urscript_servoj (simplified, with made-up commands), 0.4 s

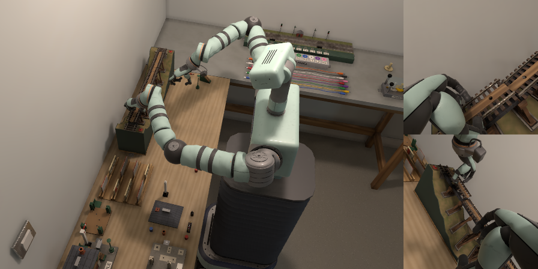R joints 71 93 -62 131 91 -67 68, 432 -262 233, 0 0 -100, 97 26 0, 27, tips 13 12 90, 13 67 91, 6 37 62. L joints 85 12 -60 62 69 -83 94, 600 -107 179, -1 -21 -98, -100 2 0, 20, tips 14 -16 91, 14 -60 92, 5 -38 53. Torso joints 295. Base. Camera 189 982 1394, 6 -64 -76, -98 -18 7
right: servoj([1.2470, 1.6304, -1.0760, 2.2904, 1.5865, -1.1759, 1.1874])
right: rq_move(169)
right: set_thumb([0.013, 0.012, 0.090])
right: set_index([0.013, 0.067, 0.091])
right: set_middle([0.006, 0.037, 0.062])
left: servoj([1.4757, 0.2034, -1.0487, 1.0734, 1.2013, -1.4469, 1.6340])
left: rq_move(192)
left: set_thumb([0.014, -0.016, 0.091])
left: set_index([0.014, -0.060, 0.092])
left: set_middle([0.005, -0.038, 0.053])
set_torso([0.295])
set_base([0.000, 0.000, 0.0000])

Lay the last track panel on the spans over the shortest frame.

right: rq_move(170)
right: set_index([0.013, 0.067, 0.092])
left: servoj([1.4547, 0.2016, -1.0571, 1.0734, 1.1772, -1.4178, 1.6261])
left: rq_move(240)
left: set_thumb([0.013, -0.031, 0.085])
left: set_index([0.017, -0.044, 0.085])
left: set_middle([0.005, -0.038, 0.052])
set_base([0.000, 0.000, 0.0002])
